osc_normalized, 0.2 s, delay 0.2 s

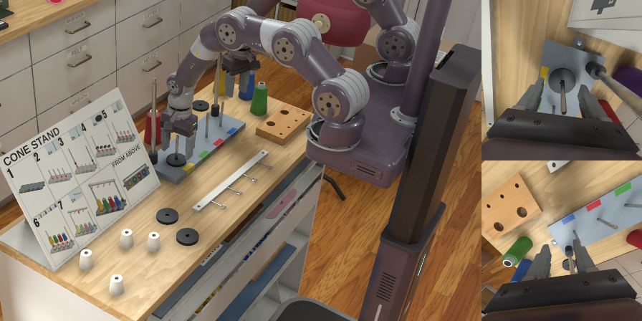R 501 -122 127, 1 0 -100, 32 95 0, 44. L 527 150 42, 1 0 -100, 100 9 1, 67. Base. Camera -371 1495 1188, 37 -72 -59, -85 -51 9

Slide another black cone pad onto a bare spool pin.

[0.000, 0.000, 0.000, 0.000, 0.000, 0.000, 0.06, -0.078, 0.046, 0.167, 0.000, -0.007, 0.139, -0.42, 0.000, 0.000, 0.000]
